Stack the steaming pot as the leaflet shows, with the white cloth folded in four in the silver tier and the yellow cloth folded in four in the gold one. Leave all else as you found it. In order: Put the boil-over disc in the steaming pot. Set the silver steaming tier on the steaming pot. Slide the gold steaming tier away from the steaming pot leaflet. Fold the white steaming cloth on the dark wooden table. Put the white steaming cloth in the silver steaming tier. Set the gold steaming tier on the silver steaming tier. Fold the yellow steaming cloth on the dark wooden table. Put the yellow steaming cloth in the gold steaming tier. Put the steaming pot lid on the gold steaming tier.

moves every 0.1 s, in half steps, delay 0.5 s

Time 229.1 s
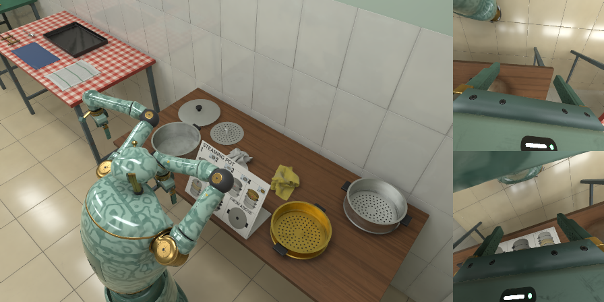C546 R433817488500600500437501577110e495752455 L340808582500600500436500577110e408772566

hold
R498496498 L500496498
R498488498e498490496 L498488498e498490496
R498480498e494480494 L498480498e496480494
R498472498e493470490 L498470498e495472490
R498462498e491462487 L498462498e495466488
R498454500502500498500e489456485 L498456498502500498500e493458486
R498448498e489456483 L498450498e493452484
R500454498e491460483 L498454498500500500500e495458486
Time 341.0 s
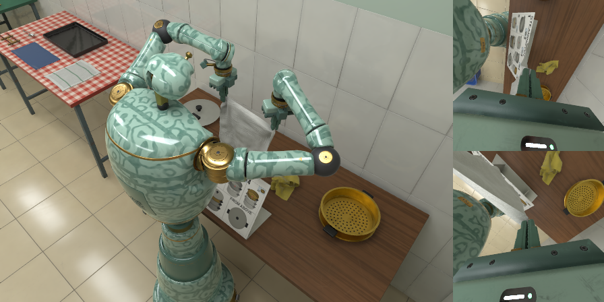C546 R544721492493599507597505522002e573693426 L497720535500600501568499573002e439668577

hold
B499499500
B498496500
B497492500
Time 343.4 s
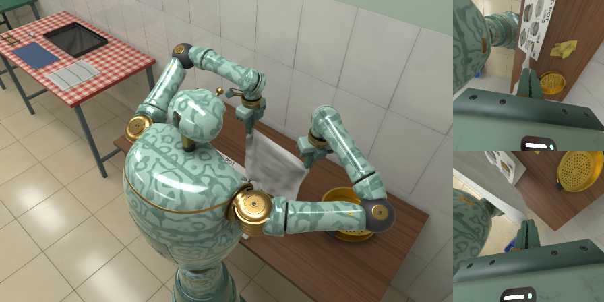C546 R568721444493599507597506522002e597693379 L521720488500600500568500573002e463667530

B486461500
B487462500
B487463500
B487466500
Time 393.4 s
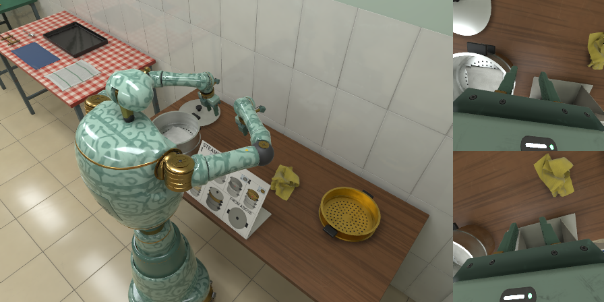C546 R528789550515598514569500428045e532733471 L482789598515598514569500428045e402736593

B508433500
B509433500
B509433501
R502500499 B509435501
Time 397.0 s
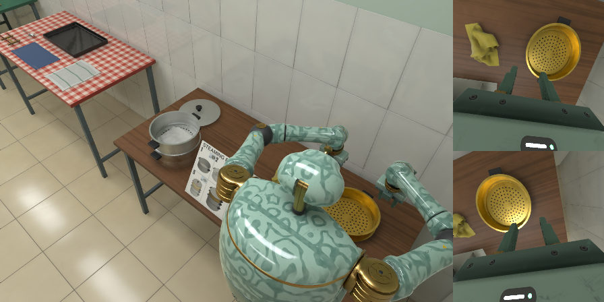C546 R660789457515598514569500428045e664733378 L614789504515598515569500428045e533736499

hold
hold
hold
hold
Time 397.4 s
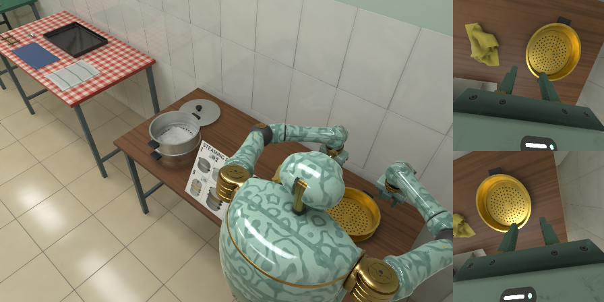C546 R660789457515598514569500428045e664733378 L614789504515598515569500428045e533736499

hold
Le501472504
Le501448507
Le503442506
L500498497e510444501
Le507444499
L500498500e511442494
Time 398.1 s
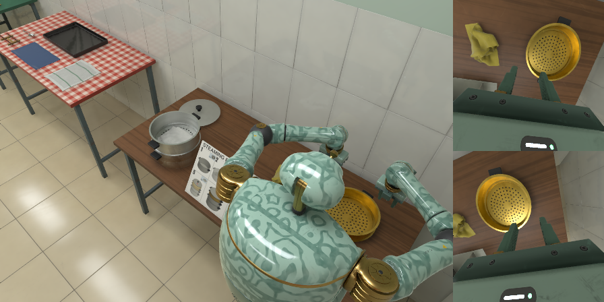C546 R660789457515598514569500428045e664733378 L613789504515598514569500428045e533736499

Le514446491
Le511458491
hold
hold
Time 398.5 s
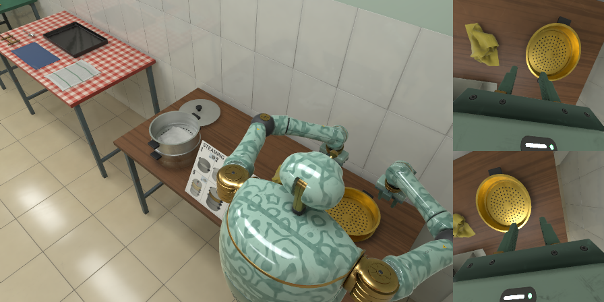C546 R660789457515598514569500428045e664733378 L614789504515598515570500428045e534724500

hold
R499504499 L500502500
R499516499e500522500 L500514500e493540507
R500532500e501540501 L499532499e489572514
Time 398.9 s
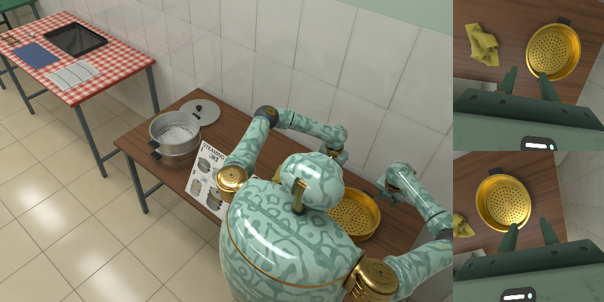C546 R660789457515598514569500428045e664733378 L613789504515598514570500428045e537713499

R500546500e504552501 L497548500e490584513
R501548501e504554501 L501550501e494580511
R500542500e506548503 L500544500e496568510
R500540497e507544501 L499538499e496560510
R499538499e507544501 L499538499e497560509
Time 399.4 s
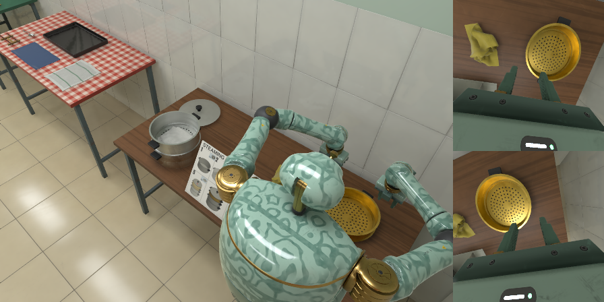C546 R659790456515598515569500428045e664735378 L614790504515598514569500428045e537716499

R500538500e506544503 L499538499e499558507
R500532500e507538501 L499534499e499550507
R499532499e509538503 L500532500e499552507
R499528499e510536501 L499528499e499554510
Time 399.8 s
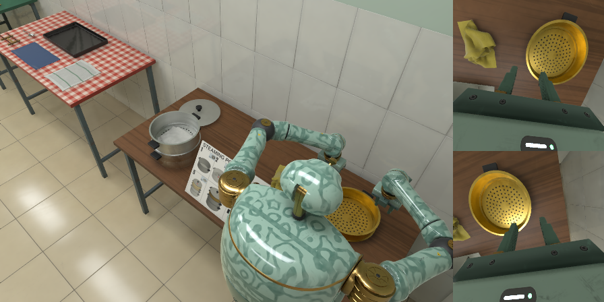C546 R660801457515598514570500428045e665746378 L614801504514598514569500428045e535733502

R500514500e510526501 L499516499e497542509
L500502500e500522503
hold
hold
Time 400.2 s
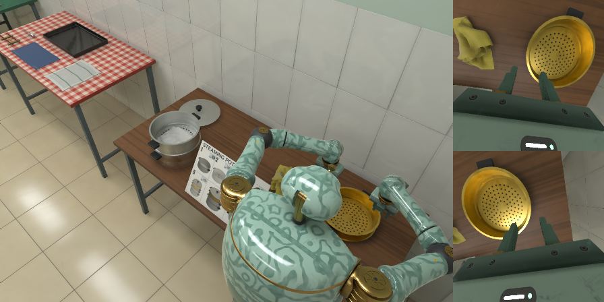C546 R660809457515598514569500428045e667756378 L614809504515598514569500428045e535746503

hold
hold
R506510506 L506510506
R516520513 L516520513
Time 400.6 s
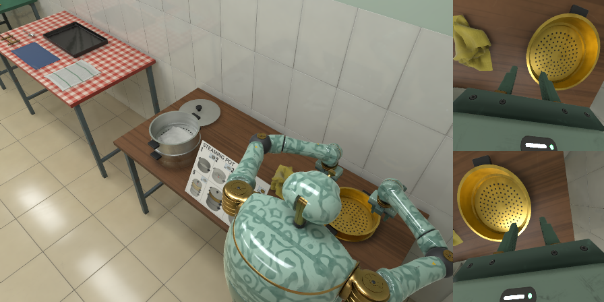C546 R660813457515598515569500428045e668761379 L614813504515598514569500428045e534755505

R527536524 L530534524
R538548532 L540550534
R536562529 L536562532
R528568522 L527570524
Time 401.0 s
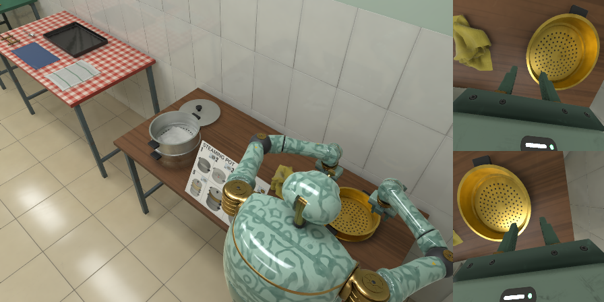C546 R660813457515598514569500428045e668761379 L614813504515598515569500428045e534755505

R516574513 L516574515
R506574506 L506574506
R501558501 L501558501
R499538499 L499538499
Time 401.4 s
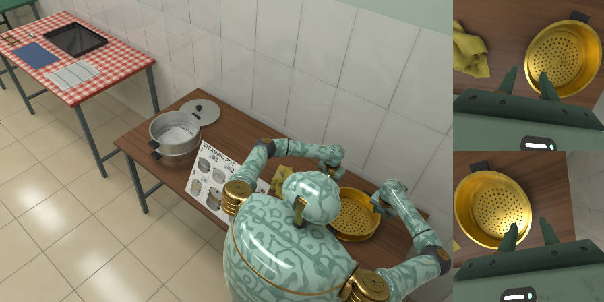C546 R664819461515598514569500428045e665766382 L618819508514598514569500428045e540759502

R499516499 L499518499
hold
hold
R500508500 L496508501
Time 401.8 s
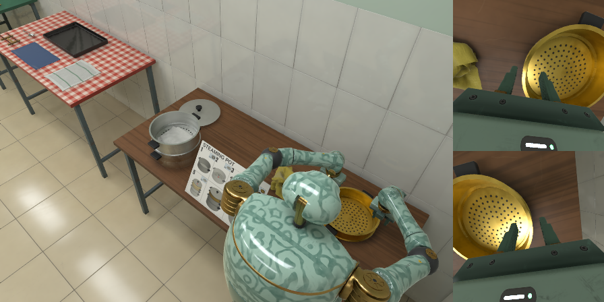C546 R670835465515598514569500428045e661774386 L624835513514598514569500428045e546769497

R500518500 L492522500
R499530501 L490536502
R500538500 L490544502
R499542499 L494544500
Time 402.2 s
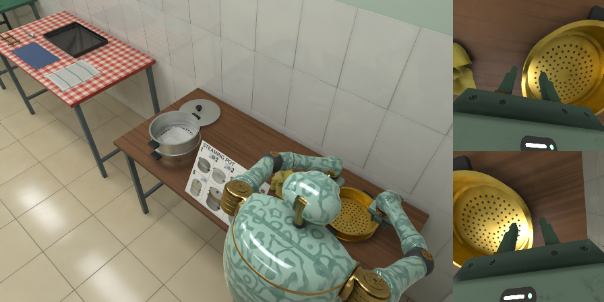C546 R670842465515598515570500428045e659776386 L624842513514598514569500428045e547771495

R499538499 L499540499
R499530499 L499530499
R499520499 L499520499
R500508500
